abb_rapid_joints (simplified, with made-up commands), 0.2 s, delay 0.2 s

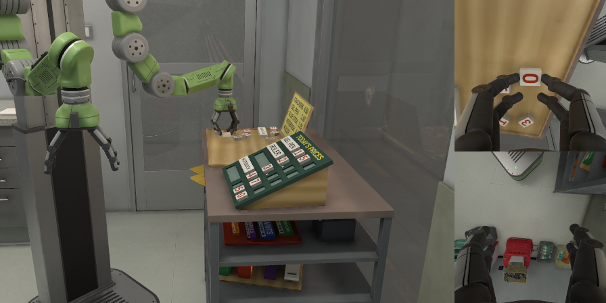R joints 4 -15 75 53 120 148 63, 494 -229 210, 0 0 -100, 61 80 0, 126, tips 18 -74 147, 18 74 147, -18 74 147, -18 -74 147. L joints 79 2 23 76 136 125 116, 160 604 56, 0 0 -100, -52 -85 0, 32, tips 18 24 146, 18 -24 146, -18 -20 145, -18 21 145. Torso joints 847. Base. Camera 1389 -689 565, -65 69 -32, 73 69 1
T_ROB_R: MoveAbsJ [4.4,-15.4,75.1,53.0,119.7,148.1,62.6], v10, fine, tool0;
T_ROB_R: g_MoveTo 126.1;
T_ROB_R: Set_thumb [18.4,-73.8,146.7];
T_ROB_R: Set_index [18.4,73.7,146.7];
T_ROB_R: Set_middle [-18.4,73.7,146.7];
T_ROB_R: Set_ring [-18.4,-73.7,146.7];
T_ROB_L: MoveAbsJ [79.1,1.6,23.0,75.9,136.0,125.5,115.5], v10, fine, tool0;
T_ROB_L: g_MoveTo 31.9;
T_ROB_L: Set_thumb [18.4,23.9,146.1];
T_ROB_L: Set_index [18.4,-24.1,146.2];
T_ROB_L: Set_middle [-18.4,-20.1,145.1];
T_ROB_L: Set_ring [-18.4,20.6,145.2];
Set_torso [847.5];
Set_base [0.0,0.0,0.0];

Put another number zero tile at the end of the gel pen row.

T_ROB_R: MoveAbsJ [3.6,-15.1,75.0,52.7,119.3,148.2,63.2], v100, fine, tool0;
T_ROB_R: Set_ring [-18.4,-73.6,146.7];
T_ROB_L: MoveAbsJ [79.0,2.9,22.3,74.5,136.5,124.7,116.1], v100, fine, tool0;
T_ROB_L: g_MoveTo 14.7;
T_ROB_L: Set_thumb [18.4,12.1,142.3];
T_ROB_L: Set_index [18.4,-7.2,140.1];
T_ROB_L: Set_middle [-18.4,-7.5,140.8];
T_ROB_L: Set_ring [-18.4,7.7,140.9];
Set_base [7.1,27.1,0.0];
